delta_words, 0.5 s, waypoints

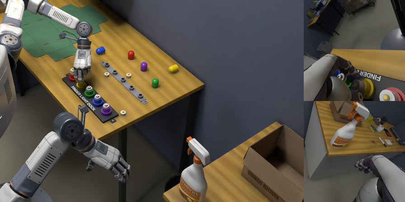R -82 1087 833, 0 100 0, 99 0 -12, 96, tips 15 -12 123, 21 106 124, 4 106 125, -13 107 122, -28 104 102. L -263 1324 1547, 4 100 -3, 9 2 100, 26, tips 16 -25 124, 24 -66 126, 6 -67 125, -11 -43 56, -22 -42 51. Base. Camera 1393, 3 69 73, 100 -5 0

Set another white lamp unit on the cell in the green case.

R right 0 L right 5 up 22 away 4 ccw 1 open 8t499503500i500494500m501495500r500503507l500501506 B500500500
